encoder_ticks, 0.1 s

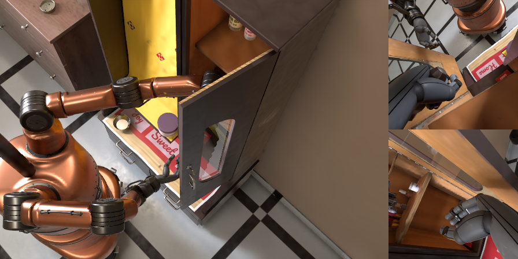R joints 0 58 4 121 148 63 -84, 513 57 914, 28 96 8, 86 -21 -46, 13, tips 12 27 104, 18 52 105, 3 52 105, -11 53 103. L joints 13 83 114 29 62 -112 69, 633 207 991, 32 35 -88, 46 76 47, 0, tips 29 -57 85, 18 -33 58, 4 -32 58, -5 -26 54. Torso joints 88. Camera 537 -463 2425, 3 39 -92, 100 -1 3
2047,2713,2097,3421,3737,2762,1089,13,12,27,104,18,52,105,3,52,105,-11,53,103,2191,2988,3344,2382,2758,778,2829,0,29,-57,85,18,-33,58,4,-32,58,-5,-26,54,88

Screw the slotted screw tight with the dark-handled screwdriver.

2047,2713,2097,3422,3736,2762,1089,13,12,26,105,18,52,105,3,52,106,-11,53,103,2183,2982,3333,2365,2749,789,2799,0,26,-70,73,19,-33,51,3,-35,55,-5,-27,52,88
